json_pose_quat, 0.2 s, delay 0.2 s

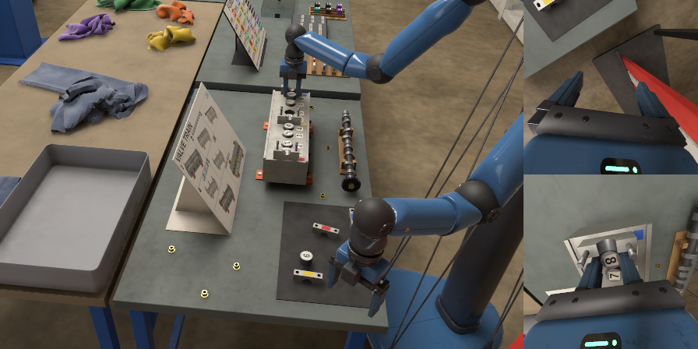R 419 -603 138, 0 0 -100, -95 32 0, 34. L 573 349 209, 2 0 -100, -55 83 -1, 94. Base. Camera 947 931 1057, -21 -75 -63, -97 24 4
{"right": {"position": [0.419, -0.603, 0.138], "rotation": [0.001, 0.581, -0.814, -0.002], "gripper": 0.034}, "left": {"position": [0.573, 0.349, 0.209], "rotation": [0.008, -0.288, 0.958, -0.002], "gripper": 0.094}, "base": [0.000, 0.000, 0.000]}

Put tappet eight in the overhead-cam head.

{"right": {"position": [0.419, -0.603, 0.130], "rotation": [0.001, 0.581, -0.814, -0.001], "gripper": 0.049}}
